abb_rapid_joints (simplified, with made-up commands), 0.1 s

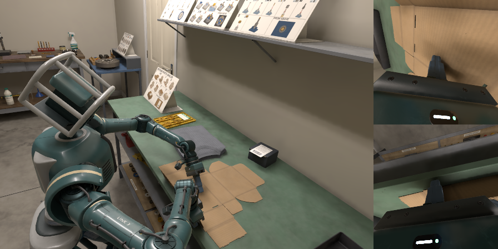R joints 98 59 -108 123 75 -69 58, 422 -216 21, 25 7 -97, -17 98 2, 0. L joints 76 24 -87 84 -83 48 -120, 522 -48 17, 10 -65 -75, -10 74 -66, 0. Torso joints 351. Base. Camera 137 -808 781, 33 83 -45, 94 -35 4
T_ROB_R: MoveAbsJ [97.9,59.1,-108.3,123.4,75.0,-68.7,57.8], v10, fine, tool0;
T_ROB_R: g_MoveTo 0.0;
T_ROB_L: MoveAbsJ [76.4,24.0,-87.4,83.5,-82.9,47.8,-120.5], v10, fine, tool0;
T_ROB_L: g_MoveTo 0.0;
Set_torso [351.0];
Set_base [0.0,0.0,0.0];

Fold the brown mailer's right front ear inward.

T_ROB_R: MoveAbsJ [96.5,57.9,-106.0,115.7,80.5,-65.0,50.8], v400, fine, tool0;
T_ROB_R: g_MoveTo 0.4;
T_ROB_L: MoveAbsJ [76.1,23.7,-88.0,83.0,-82.9,48.4,-120.7], v80, fine, tool0;
Set_base [0.0,0.1,0.0];
